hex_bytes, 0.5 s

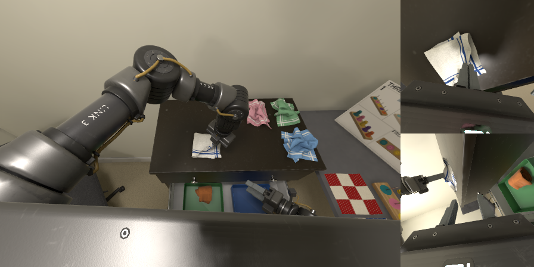R 202 646 158, -69 35 63, 26 94 -23, 46. L 71 614 346, -12 99 9, 73 15 -67, 2. Base. Camera 1052, 0 84 54, 100 0 0

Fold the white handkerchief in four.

8008008008008008009597FF8938839A77F078BFFF800800800
